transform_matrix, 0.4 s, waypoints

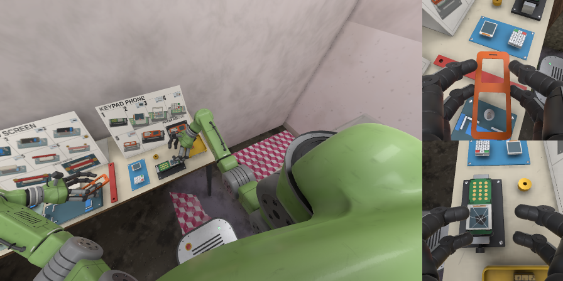R 517 -26 84, 0 70 -72, 100 0 0, 49, tips 18 -32 131, 18 33 132, -18 32 131, -18 -33 132. L 509 330 110, 24 -65 -72, -94 -34 0, 37, tips 18 27 147, 18 -27 147, -18 -29 147, -18 29 147. Base. Camera 99 -31 716, 52 -26 -81, -45 -89 0
right matrix: 0.000 1.000 0.004 0.517 0.716 -0.003 0.698 -0.026 0.698 0.003 -0.716 0.084; gripper: 0.049; thumb: 0.018 -0.032 0.131; index: 0.018 0.033 0.132; middle: -0.018 0.032 0.131; ring: -0.018 -0.033 0.132
left matrix: 0.240 -0.942 0.235 0.509 -0.678 -0.336 -0.653 0.330 0.694 -0.002 -0.720 0.110; gripper: 0.037; thumb: 0.018 0.027 0.147; index: 0.018 -0.027 0.147; middle: -0.018 -0.029 0.147; ring: -0.018 0.029 0.147
base: 0.000 0.000 0.000

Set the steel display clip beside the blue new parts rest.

right matrix: 0.002 1.000 0.002 0.493 0.715 -0.003 0.699 0.012 0.699 0.000 -0.715 0.084; thumb: 0.018 -0.033 0.131; middle: -0.018 0.033 0.131
left matrix: 0.240 -0.942 0.235 0.509 -0.678 -0.336 -0.654 0.330 0.695 -0.002 -0.719 0.110; gripper: 0.038; middle: -0.018 0.009 0.131; ring: -0.018 -0.009 0.131
